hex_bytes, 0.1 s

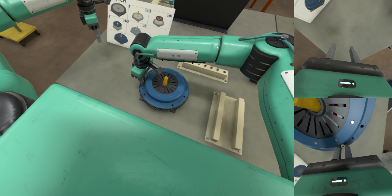R -22 512 380, -1 100 0, -52 0 -85, 12. L -254 410 586, 0 100 -1, 33 -1 -94, 46. Base. Camera 1399, 0 88 47, 100 0 0

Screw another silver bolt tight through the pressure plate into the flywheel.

8008008008007FF7E0FFF800800800800800800952800800800
